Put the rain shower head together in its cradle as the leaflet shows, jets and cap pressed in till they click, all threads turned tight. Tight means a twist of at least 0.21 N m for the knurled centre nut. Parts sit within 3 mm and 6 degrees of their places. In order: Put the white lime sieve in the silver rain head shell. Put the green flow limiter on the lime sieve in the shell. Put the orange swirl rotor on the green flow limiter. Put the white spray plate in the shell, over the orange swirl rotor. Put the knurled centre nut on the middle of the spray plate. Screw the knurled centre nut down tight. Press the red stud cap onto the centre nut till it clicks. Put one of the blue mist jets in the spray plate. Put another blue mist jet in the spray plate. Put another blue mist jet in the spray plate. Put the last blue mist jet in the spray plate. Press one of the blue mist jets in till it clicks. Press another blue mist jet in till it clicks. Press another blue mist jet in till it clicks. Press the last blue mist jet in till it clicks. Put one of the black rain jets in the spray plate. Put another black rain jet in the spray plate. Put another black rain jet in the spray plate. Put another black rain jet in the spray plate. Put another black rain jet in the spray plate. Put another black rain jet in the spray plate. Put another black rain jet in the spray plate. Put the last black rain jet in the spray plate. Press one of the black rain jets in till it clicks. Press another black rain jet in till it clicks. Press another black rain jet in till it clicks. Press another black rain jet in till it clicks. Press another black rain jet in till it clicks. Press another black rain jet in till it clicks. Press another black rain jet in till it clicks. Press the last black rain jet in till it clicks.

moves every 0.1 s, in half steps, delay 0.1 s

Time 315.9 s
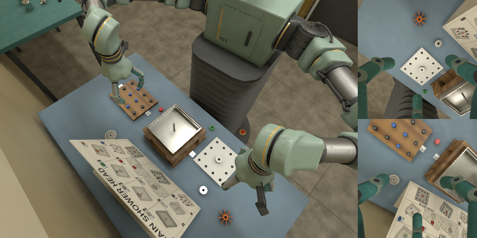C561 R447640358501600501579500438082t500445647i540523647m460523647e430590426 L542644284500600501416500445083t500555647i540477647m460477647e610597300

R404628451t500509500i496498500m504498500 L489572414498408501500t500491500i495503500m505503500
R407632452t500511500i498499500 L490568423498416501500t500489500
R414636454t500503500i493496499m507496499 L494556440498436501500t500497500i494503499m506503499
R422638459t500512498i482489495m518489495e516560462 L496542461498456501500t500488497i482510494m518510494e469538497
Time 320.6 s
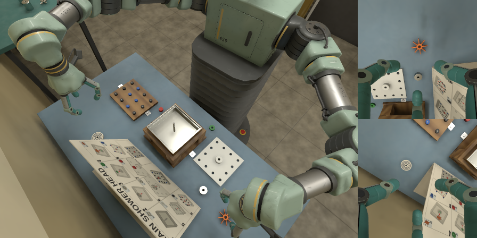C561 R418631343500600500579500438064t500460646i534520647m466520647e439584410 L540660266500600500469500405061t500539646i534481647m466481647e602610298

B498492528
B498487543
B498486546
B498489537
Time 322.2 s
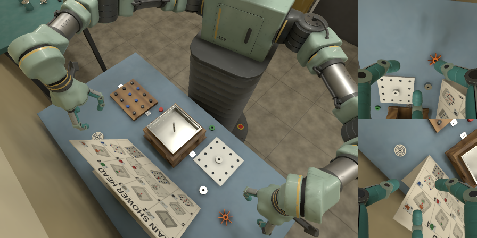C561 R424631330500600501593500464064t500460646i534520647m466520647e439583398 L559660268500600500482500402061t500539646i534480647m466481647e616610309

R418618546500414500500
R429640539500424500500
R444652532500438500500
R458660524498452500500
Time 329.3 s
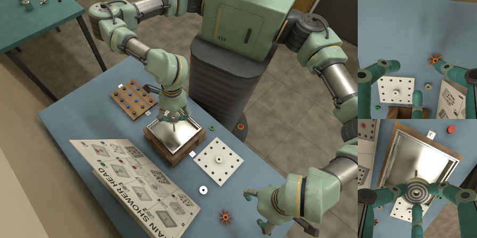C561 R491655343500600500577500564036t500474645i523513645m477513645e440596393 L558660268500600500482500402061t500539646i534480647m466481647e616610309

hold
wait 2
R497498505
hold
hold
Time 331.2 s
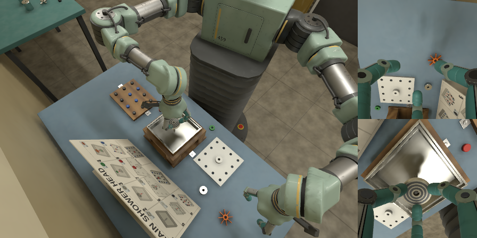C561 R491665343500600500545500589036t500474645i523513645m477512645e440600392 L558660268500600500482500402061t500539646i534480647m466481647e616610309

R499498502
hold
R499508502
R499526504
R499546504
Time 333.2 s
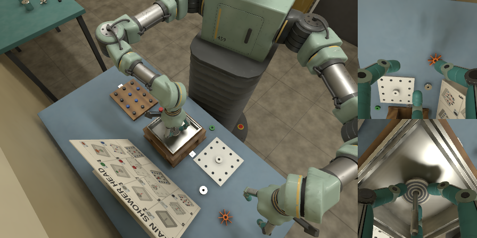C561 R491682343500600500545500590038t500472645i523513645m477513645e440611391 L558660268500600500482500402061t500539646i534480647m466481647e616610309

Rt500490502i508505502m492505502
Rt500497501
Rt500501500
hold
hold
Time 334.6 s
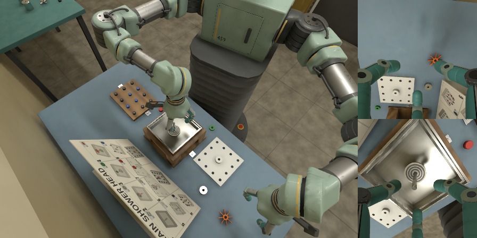C561 R495665345500600500543500590059t500463647i532519647m468519647e442600390 L558660268500600500482500402061t500539646i534480647m466481647e616610309

R647522542500484500500
R639556542500484500500
R624586537500484500500
R595604529500488500500e569590453 Le493502497
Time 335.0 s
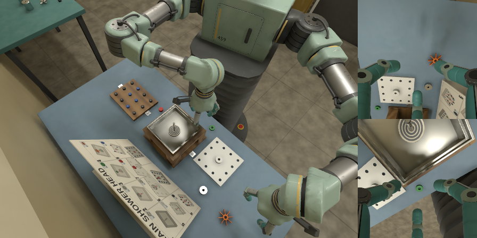C561 R519666351500600500534500594059t500463647i532519647m468519647e455601379 L559660268500600500482500402061t500539646i534480647m466481647e616610309

R565610522500492498500e549596472
R536600514e530582487
R516578509e516560496
R505550505
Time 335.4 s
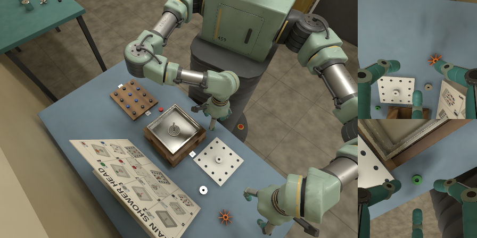C561 R532684354500600500528500596059t500463647i532519647m468519647e465615373 L559660268500600500482500402061t500539646i534480647m466481647e616610309

R501524504
hold
hold
hold
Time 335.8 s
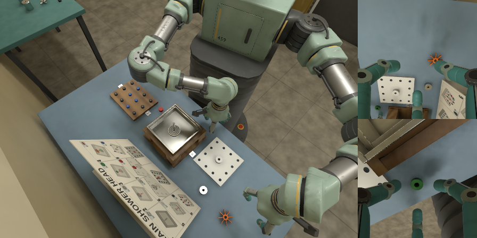C561 R533691355500600500528500596059t500463647i532519647m468519647e466620373 L558660268500600500482500402061t500539646i534480647m466481647e616610309

R499504502t500504500i495497500m504498500
R497508503t500511500m510494500
R496512501t500505500i495497500m505497500
R496512501t500505500i495497500m505497500
R499514502t500503499i495497498m504498498
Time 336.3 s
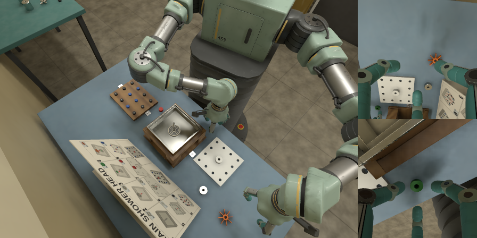C561 R533693355500600500528500596045t500470647i528516647m474515647e466621373 L558660268500600500482500402061t500539646i534480647m466481647e616610309

R499514502t500511497i487492495m513492495
R499514502t500503499i495497498m505497498
R499514502t500509497i489493496m511494496
R499514502t500496502i505503503m495503503
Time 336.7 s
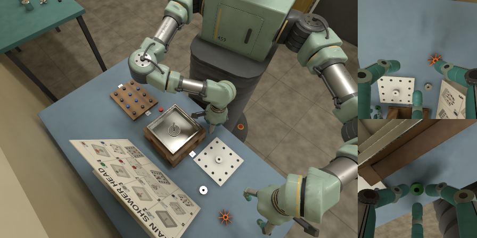C561 R532695355500600500528500596029t500477645i520511644m481511644e466623373 L558660268500600500482500402061t500539646i534480647m466481647e616610309

R501514504
R500514502i507504503
R500512502
R499508502
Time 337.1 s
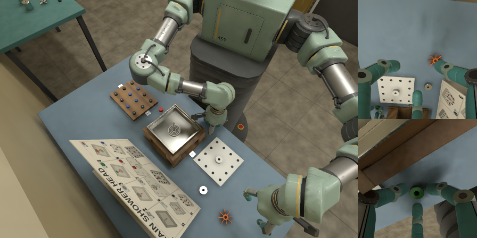C561 R532698355500600500528500596034t500474647i522513647m479512647e466625373 L558660268500600500482500402061t500539646i534480647m466481647e616610309

hold
hold
hold
Rt500505500i496498500m504498500
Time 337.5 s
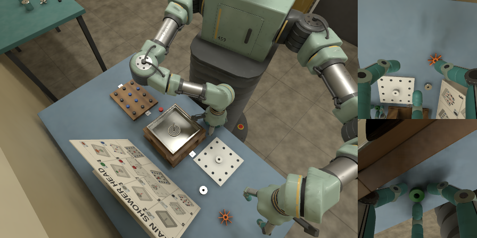C561 R532699354500600500528500596036t500474647i523513647m478513647e466626373 L558660268500600500482500402061t500539646i534480647m466481647e616610309

Rt500506500m505497500
Rt500506500i496497500
Rt500506500i495497500m505497500
Rt500506500m505497500
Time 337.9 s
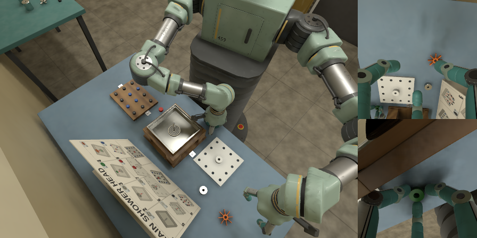C561 R532699355500600500528500596026t500480647i519511647m482510647e466626373 L558660268500600500482500402061t500539646i534480647m466481647e616610309

Rt500501500i495497500m501499500
Ri495497500
Rt500507497i493496497m508495496
Rt500517492i484491490m519489489
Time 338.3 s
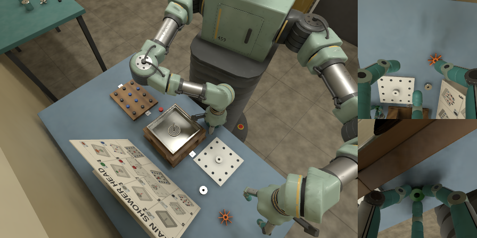C561 R532699355500600500528500596022t500481647i516509647m483510648e466626373 L558660268500600500482500402061t500539646i534480647m466481647e616610309

Rt500521489i479488485m525486484
Rt500519490i481489487m522486486
Rt500510495i487493492m514491491
Rt500512494i486492491m516490490
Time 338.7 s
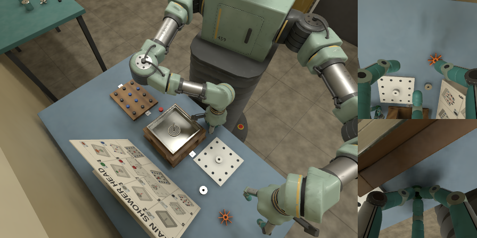C561 R532699354500600500528500596011t500487645i512507645m488508645e466625373 L558660268500600500482500402061t500539646i534480647m466481647e616610309

R501502504i485491491m517489490
R501500504t500513493i484491489m518488488
R499496504t500514493i483490489m519488488
R499488504t500515492i482490488m520487487
R499466502t500516491i481489487m520487486
R496440501t500517491i480489486m521487485
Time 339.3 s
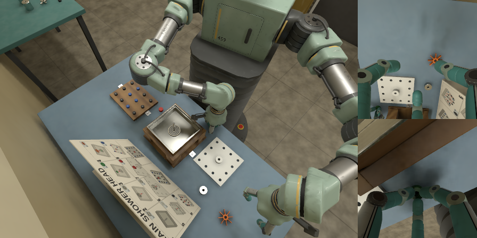C561 R532698355500600500528500596011t500487645i512506645m488508645e466625373 L558660268500600500482500402061t500539646i534480647m466481647e616610309

R481402496t500518490i479488485m522486484
R461374493t500518489i478488484m523486482
R430358483t500519488i477487483m524485481
R404362477
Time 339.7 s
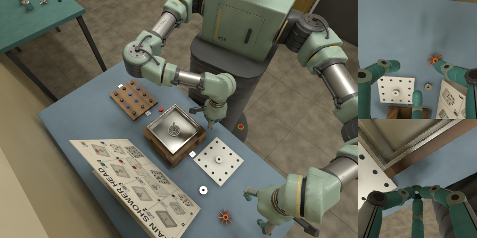C561 R529682353500600500528500596011t500487645i512506645m488508646e463615374 L558660268500600500482500402061t500539646i534480647m466481647e616610309

R378376471t500520488i476487482m525485481
R363394466
R360420465
R369444465
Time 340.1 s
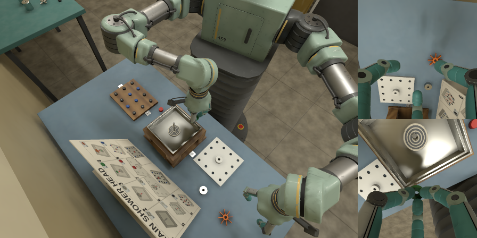C561 R509662348500600500528500596011t500487645i511507645m488508646e450599383 L558660268500600500482500402061t500539646i534480647m466481647e616610309

R395474473
R426492482
R459504493
hold
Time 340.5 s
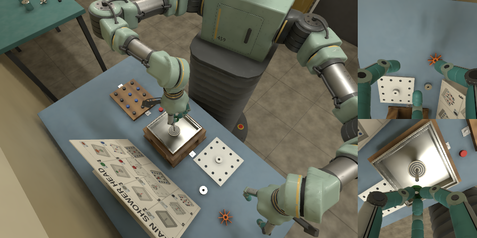C561 R492657343501600500528500596011t500487645i511507645m488508646e442593392 L558660268500600500482500402061t500539646i534480647m466481647e616610309

hold
hold
hold
R501510504
R501522504
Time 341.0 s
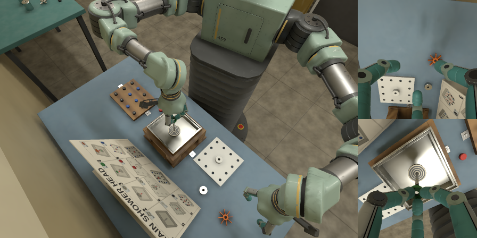C561 R490658343500600500528500596011t500487645i511507645m488508646e441594393 L558660268500600500482500402061t500539646i534480647m466481647e616610309

R499530506
R499528504500496500500
R499520504500476500500
R499514502498454500500
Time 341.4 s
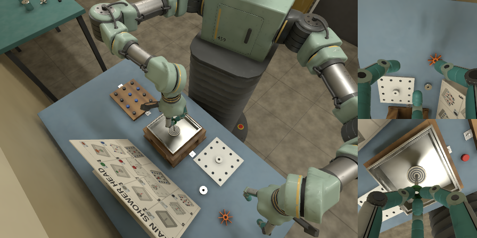C561 R490663343500600500527500596011t500487645i511507645m488508646e440596393 L558660268500600500482500402061t500539646i534480647m466481647e616610309

R500510502498436500500
R500508502498434500500
R501506504500452500500
R499502504
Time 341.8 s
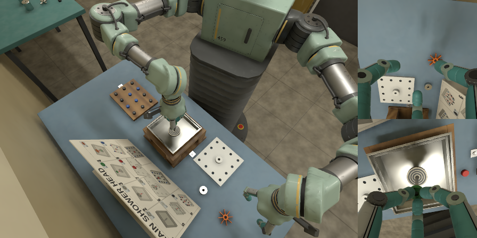C561 R490665343500600500498500600011t500487645i511507645m488508646e441596392 L558660268500600500482500402061t500539646i534480647m466481647e616610309

R499498502500492500500
hold
hold
hold
R499516504
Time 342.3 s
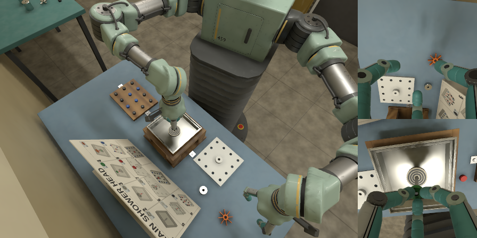C561 R490665343500600500487500599011t500487645i511507645m488508646e441596392 L558660268500600500482500402061t500539646i534480647m466481647e616610309

R499534504
R499552504
R499556502
R500552502
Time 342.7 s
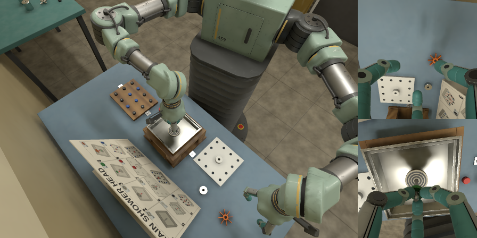C561 R490671343500600500487500599011t500487645i511507645m488507646e441599392 L558660268500600500482500402061t500539646i534480647m466481647e616610309

R499546504
R501534504t500515492i483490488m520488486
R499524504t500514493i484490490m518489488
R499512502
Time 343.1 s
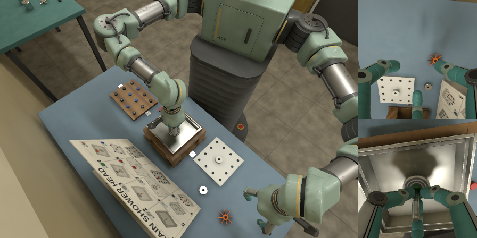C561 R490679343500600500487500599011t500487645i511507645m488507646e441605391 L558660268500600500482500402061t500539646i534480647m466481647e616610309

hold
hold
hold
Rt500513492i484491489 L494492501500498500500
Rt500508495i490494493m512493492 L485494499500494500500
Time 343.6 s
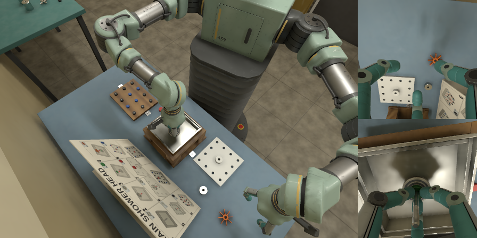C561 R490680343500600500487500599011t500487646i511507645m488507646e441606391 L558660268500600500482500402061t500539646i534480647m466481647e616610309

Rt500497499i501501499m500500498 L468522495500486500500
R499496504t500489501i509505502m492505501 L450562489500476500500
R500482502t500488501i511507502m490506501 L435598484500470500500
R500462502t500491502 L428616482500466500500
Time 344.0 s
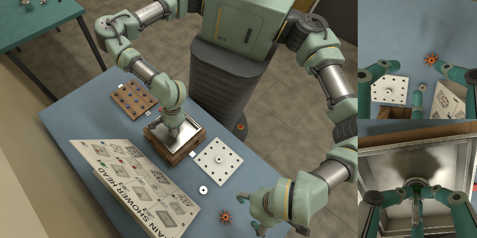C561 R490680343500600500487500599020t500480646i515509645m485509645e441606391 L553666267500600500491500400061t500539646i534480647m466481647e611612308

R500434502i505503501m496502501 L433612485498468500500
R496412509500504500500 L442600489498472500500
R468410532500522500500 L459574493498480500500
R438422561500546500500 L472552496498486500500
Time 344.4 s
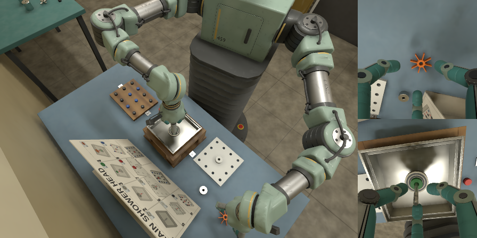C561 R490669343500600500488500599035t500474647i522513647m478513647e440600392 L542685264500600501509501400061t500539646i534480647m466481647e598624309

R408446589500568500500 L485526499
R390464603500582500500
R382478611502588500500
R380484612502590500500
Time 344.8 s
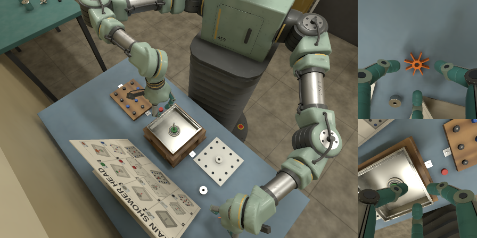C561 R477661355500600499520501598035t500474647i522513647m478512647e430595407 L539690263500600500514500401061t500539646i534480647m466481647e593628310

R380488612500590500500
R382492611500588500500
R392496603500582500500
R406500591502572500500
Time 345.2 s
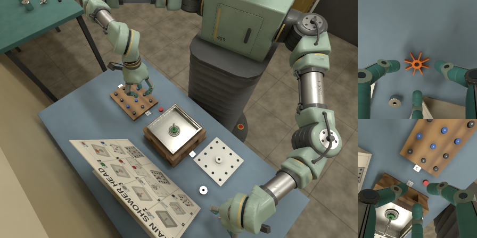C561 R457659373500600499567501575035t500474647i522513647m478512647e419597433 L539690263500600500514500401061t500539646i534480647m466481647e593628310

R429506568502556501500
R452508548502538501500
R475506526502520501500
hold
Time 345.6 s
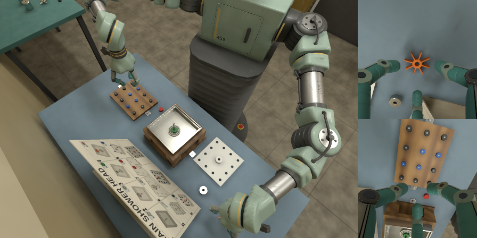C561 R442660387500600500590500544035t500474647i522513647m478512647e416600452 L539690263500600500514500401061t500539646i534480647m466481647e593628310

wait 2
L503498503
hold
R504498499
hold
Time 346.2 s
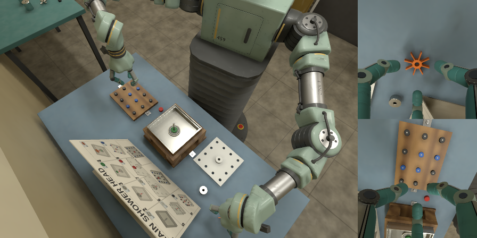C561 R441660388500600500590500543035t500474647i522513647m478512647e416601453 L539690263500600500513500401061t500539646i534480647m466481647e593628310

hold
hold
R504496501
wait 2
L504510501500492500500
L507522503500486500500
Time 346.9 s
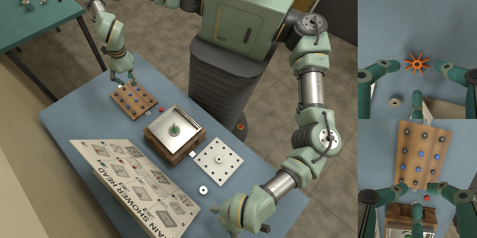C561 R442660387500600500590500543035t500474647i522513647m478512647e416600453 L539690263500600500513500401061t500539646i534480647m466481647e593628310

L507534503500486500500
L505536503
L502530501
L502524501
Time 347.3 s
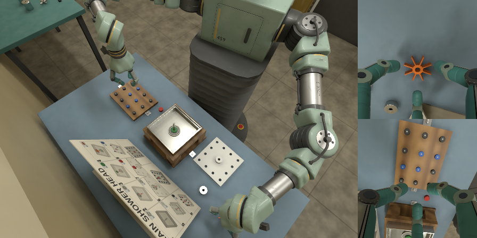C561 R442660387500600500590500543035t500474647i522513647m478512647e416600453 L540695263500600500520500402061t500539646i534480647m466481647e592631310

hold
L502504501
hold
hold
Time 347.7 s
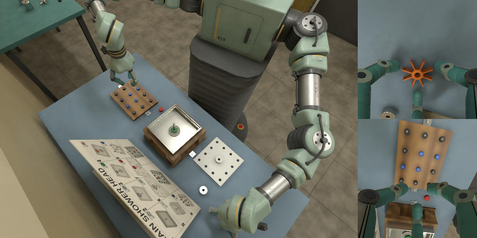C561 R442660387500600500590500543035t500474647i522513647m478512647e416600453 L540698263500600500520500402061t500539646i534480647m466481647e592633311

hold
L503498503
L505498503
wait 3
Lt500496500i497502500m504502500
Lt500488500i490506500m510506500
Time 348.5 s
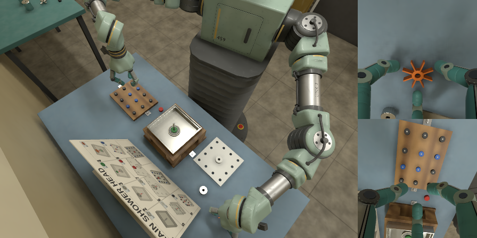C561 R442660387500600500590500543035t500474647i522513647m478512647e416600453 L540698263500600500520500402061t500539646i534480647m466481647e592633311

Lt500488500i490506500m510506500
Lt500488500i490506500m510506500
Lt500488500i490506500m511506500
Lt500495500i495503500m505503500
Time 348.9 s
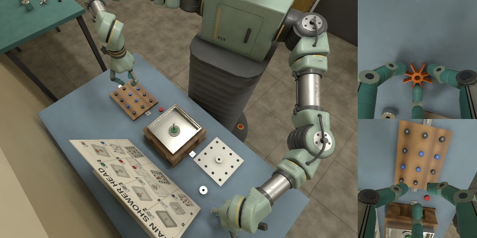C561 R442660387500600500590500543035t500474647i522513647m478512647e416600453 L540698263500600500520500402036t500525647i523487647m477487647e592633311

Lt500495498i492504497m508505497
L502498501t500489495i486508493m515509492
Lt500486494i483509491m519511490
Li487506494
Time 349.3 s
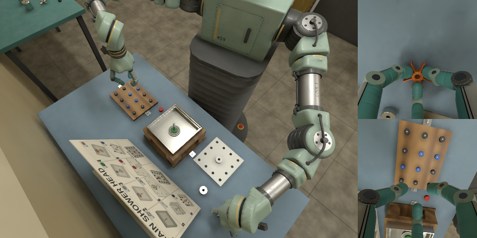C561 R442660387500600500590500543035t500474647i522513647m478512647e416600453 L540698263500600500520500402016t500515644i513495643m483491645e592633311

Lt500494497m515508493
L502496501
L502494501
L502490501
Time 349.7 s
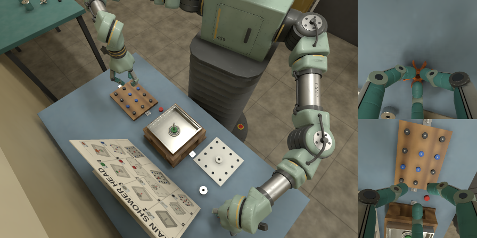C561 R442660387500600500590500543035t500474647i522513647m478512647e416600453 L540698263500600500520500402014t500513644i513497643m484491646e592633311

L501484504
L496470511
L489458525
L469442554
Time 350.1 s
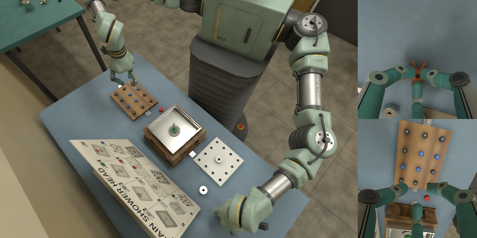C561 R442660387500600500590500543035t500474647i522513647m478512647e416600453 L540695263500600500520500402014t500513644i513497643m484491646e593632311

L452436585e503486497
R500498502 L435430609e491486498
R500498502 L426428624e475488500
L422428631e463482500
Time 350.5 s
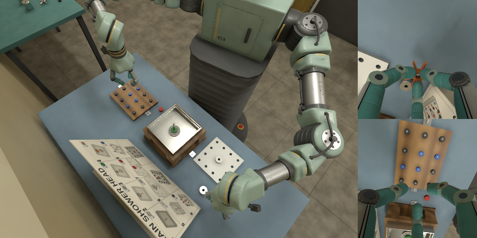C561 R442660387500600500590500543035t500474647i522513647m478512647e416600453 L531685277500600499520499402014t500513644i513497643m484491646e595629310

L420432633e449478502
L420434633e439464502
L420436633
L420436635
